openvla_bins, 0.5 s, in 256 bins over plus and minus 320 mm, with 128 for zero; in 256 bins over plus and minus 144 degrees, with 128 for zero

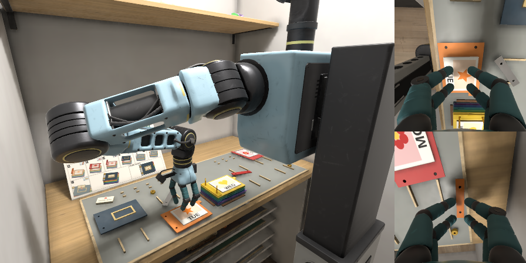R 434 100 1163, 1 96 29, 88 -15 45, 14, tips 19 -15 131, 19 15 131, -19 15 131, -19 -15 131. L -43 230 709, 2 96 29, -59 -23 77, 24, tips 19 21 131, 19 -20 131, -19 -20 131, -19 20 131. Base. Camera 501, -1 -96 -29

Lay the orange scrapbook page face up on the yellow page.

128 128 128 128 128 128 32 128 128 128 128 128 128 128 128 128 128 128 128 128 131 129 128 128 128 93 128 132 128 128 123 128 128 123 128 128 133 128 128 128 128
